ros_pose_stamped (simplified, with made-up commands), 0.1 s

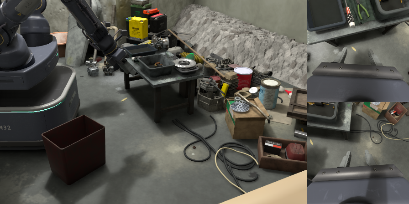R 528 -95 352, 54 17 -83, 54 -82 18, 42. L 409 265 289, 56 5 -83, 9 -100 0, 66. Camera 625 -1405 922, 0 88 -48, 100 -1 -1
right_pose: {position: {x: 0.5276, y: -0.0950, z: 0.3516}, orientation: {x: 0.907, y: 0.301, z: 0.294, w: 0.004}}
right_gripper: {position: 0.0424}
left_pose: {position: {x: 0.4088, y: 0.2654, z: 0.2890}, orientation: {x: -0.955, y: -0.042, z: -0.295, w: 0.013}}
left_gripper: {position: 0.0663}

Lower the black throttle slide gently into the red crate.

right_pose: {position: {x: 0.5567, y: -0.0489, z: 0.3599}, orientation: {x: 0.911, y: 0.288, z: 0.296, w: 0.003}}
left_pose: {position: {x: 0.4089, y: 0.2653, z: 0.2890}, orientation: {x: -0.954, y: -0.042, z: -0.295, w: 0.013}}
